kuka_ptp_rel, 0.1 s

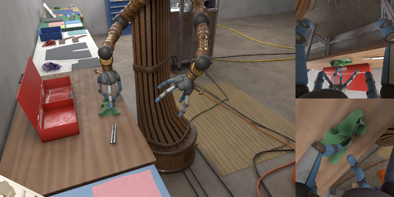R joints 14 -53 58 115 43 -83 -102, -118 -576 925, 0 0 -100, 80 60 0, 24, tips 0 -22 179, 146 0 157, 0 21 178, -146 0 157. L joints -54 48 -37 34 63 -77 -139, 244 -494 943, -53 -20 -82, 79 -46 -40, 195, tips 0 109 179, 110 0 179, 0 -110 179, -110 0 179. Torso joints 601. Base. Camera 654 -1505 1599, -42 75 -51, 88 47 -3

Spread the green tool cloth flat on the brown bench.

R: PTP_REL {A1 -0.13, A2 0.28, A3 -0.32, A4 -0.82, A5 -0.30, A6 0.63, A7 -0.18}
